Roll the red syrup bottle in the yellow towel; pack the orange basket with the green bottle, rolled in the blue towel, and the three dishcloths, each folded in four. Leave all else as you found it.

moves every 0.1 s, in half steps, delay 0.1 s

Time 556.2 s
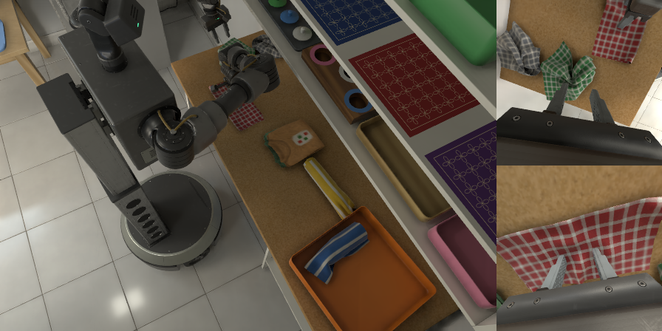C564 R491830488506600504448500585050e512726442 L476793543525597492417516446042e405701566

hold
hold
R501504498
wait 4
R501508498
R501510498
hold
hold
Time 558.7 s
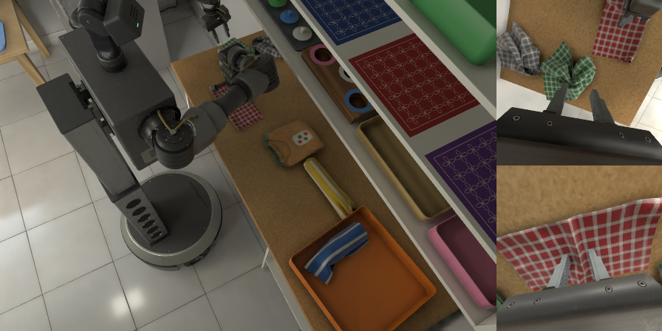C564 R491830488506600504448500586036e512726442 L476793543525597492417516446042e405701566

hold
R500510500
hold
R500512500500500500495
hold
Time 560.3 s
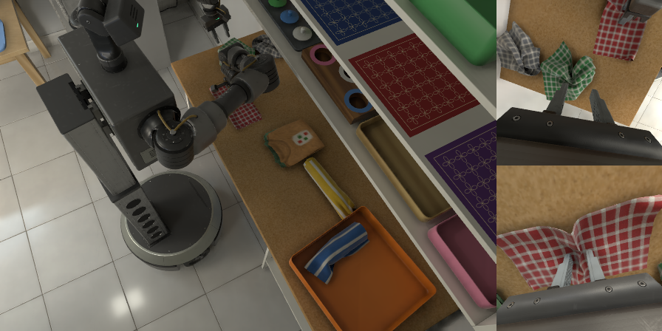C564 R491830488506600504448500586027e512726442 L476793543525597492417516446042e405701566

R501512498500500500496
hold
R500510500501500498495
hold
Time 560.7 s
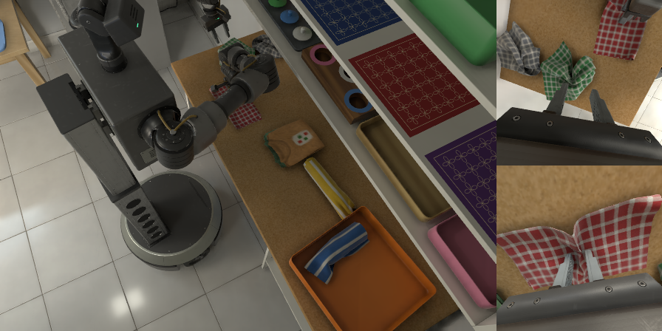C564 R491830488506600504448500586024e512726442 L476793543525597492417516446042e405701566

R500512500
hold
R501512498500500500495
hold
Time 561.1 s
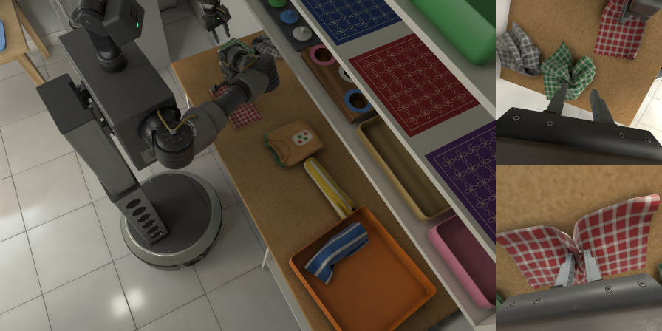C564 R491830488506600504448500585020e512726442 L476793543525597492417516446042e406701566

R501510498
hold
R500512500500500500497
hold
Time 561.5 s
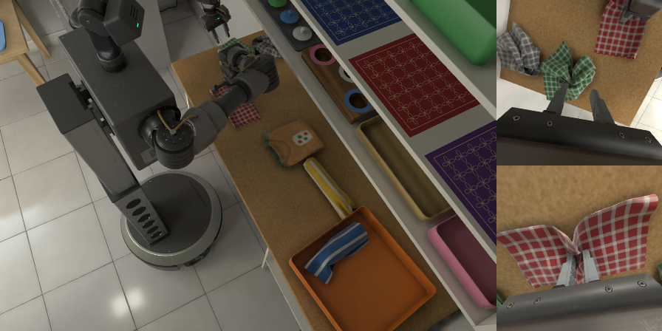C564 R491830488506600504448500586014e512726442 L476793543525597492417516446042e405701566

R501512498500500500493
R501510498500500500493
R501512498
hold
hold
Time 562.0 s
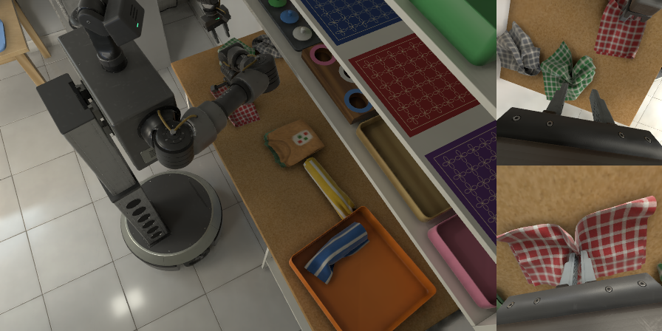C564 R491830488506600504448500586009e512726442 L476793543525597492417516446042e405701566

R501510498
hold
R501512498
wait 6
R501510498
hold
R501512498
hold
hold
hold
hold
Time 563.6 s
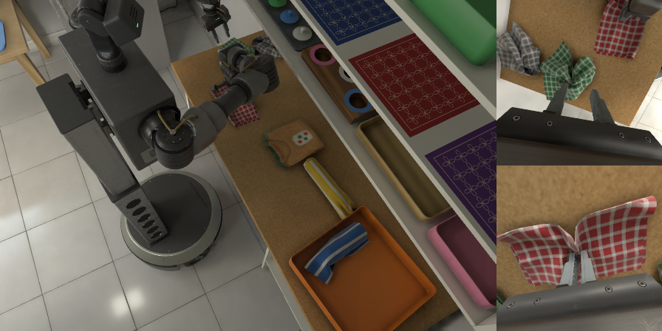C564 R491830488506600504448500586009e512726441 L476793543525597492417516446042e405701566

hold
hold
R501510498
hold
R501512498
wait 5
R501510498
hold
R501512498
hold
hold
hold
hold
R501510498
hold
R501512498
hold
hold
hold
hold
R501510498
hold
R501512498
hold
hold
hold
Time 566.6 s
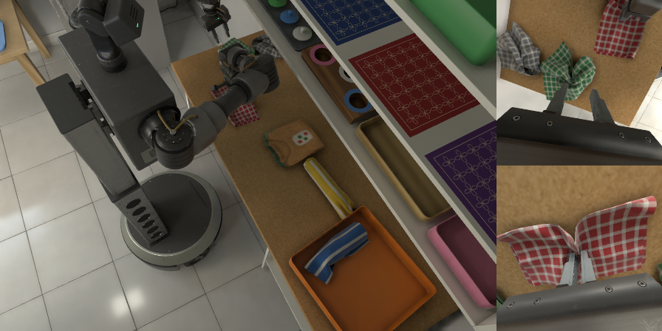C564 R491830488506600504448500586008e512726441 L476793543525597492417516446042e405701566

hold
R501510498
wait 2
R501504498
R501496498
R501482498
R500468500
R500458500501500498500
